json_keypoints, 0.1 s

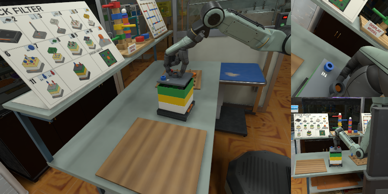R 579 286 208, 4 2 -100, 100 1 4, 15, tips 20 33 148, 21 80 150, 8 54 76, -13 52 68. Base. Camera 316 914 494, 50 -70 -50, -85 -52 -12
{"arm": {"points": [575.0, 283.5, 328.3, 562.0, 285.4, 207.7, 596.7, 285.8, 209.0], "thumb": [20.0, 33.3, 148.3], "index": [20.5, 80.3, 149.5], "middle": [8.1, 54.0, 75.6], "ring": [-13.4, 52.1, 67.7]}, "base": [0.0, 0.0, 0.000]}

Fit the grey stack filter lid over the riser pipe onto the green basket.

{"arm": {"points": [577.7, 281.6, 319.2, 570.3, 285.2, 199.0, 590.4, 285.4, 199.5], "thumb": [21.4, 48.5, 144.3], "index": [22.5, 66.0, 145.7], "middle": [8.1, 53.4, 75.9], "ring": [-13.4, 51.4, 67.8]}}
